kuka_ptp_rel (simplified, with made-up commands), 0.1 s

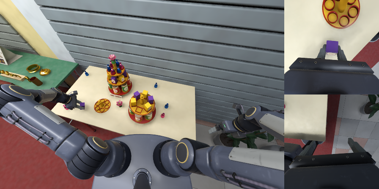R joints 10 -11 -42 129 -27 47 -33, 177 -438 221, 0 0 -100, -7 -100 0, 110. L joints 51 48 5 78 0 49 -118, 428 498 50, 12 -31 -94, -94 -35 0, 33. Torso joints 573. Base. Head 0 56. Camera 43 1 794, 56 0 -83, 0 -100 0

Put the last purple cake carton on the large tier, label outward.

R: PTP_REL {A1 -0.01, A2 0.04, A3 -0.05, A4 -0.02, A5 0.04, A6 -0.03, A7 -0.06}
L: PTP_REL {A1 2.27, A2 1.54, A3 1.91, A4 -2.53, A5 1.92, A6 3.60, A7 -2.23}
L: GRIP(30.1)
